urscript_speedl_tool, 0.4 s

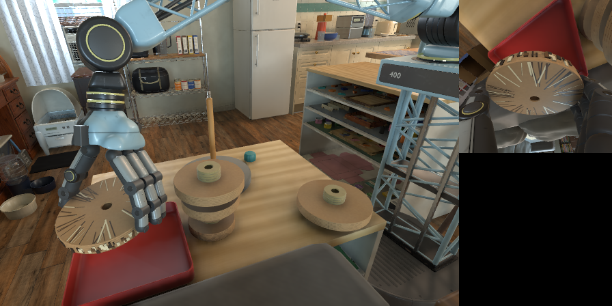R -230 300 375, -8 95 -31, 97 -1 -25, 152, tips 0 -98 173, 30 85 178, 0 93 177, -30 86 178. Base. Camera 431, -1 46 89, 100 3 0

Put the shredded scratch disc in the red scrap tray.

speedl(in_tool([0.035, 0.000, 0.107, -0.04, 0.04, -0.08]), a=5)
rq_move(0)
set_thumb([0.000, 0.000, 0.000])
set_index([0.000, 0.000, 0.000])
set_middle([0.000, 0.000, 0.000])
set_ring([0.000, 0.000, 0.000])
set_base([0.000, 0.000, 0.000])
